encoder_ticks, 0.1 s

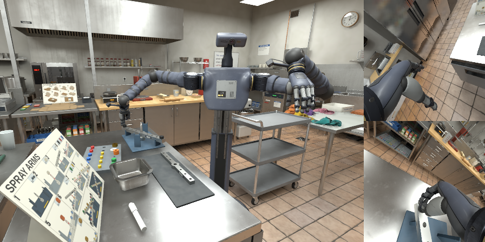R joints 76 118 -108 93 66 -85 136, 75 -729 987, -1 -1 -100, -90 -44 1, 0, tips 25 48 120, 23 58 125, 7 60 126, -10 41 60, -21 40 54. L joints 80 49 -52 107 62 -97 47, 562 236 1246, 0 0 -100, -100 0 0, 96, tips 15 12 123, 21 -106 124, 4 -106 125, -13 -107 122, -28 -104 102. Torso joints 808. Base. Camera 1398 -81 1392, -95 -15 -26, -16 99 1
2917,3390,821,3107,2798,1079,3595,0,25,48,120,23,58,125,7,60,126,-10,41,60,-21,40,54,2960,2607,1453,3270,2758,942,2578,96,15,12,123,21,-106,124,4,-106,125,-13,-107,122,-28,-104,102,808,0,0,2048

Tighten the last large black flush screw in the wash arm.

2917,3389,822,3114,2799,1077,3598,19,15,27,124,24,67,125,7,67,125,-10,40,64,-21,40,56,2959,2608,1453,3268,2758,944,2575,96,15,12,123,21,-106,124,4,-106,125,-13,-107,122,-28,-104,102,808,0,0,2048
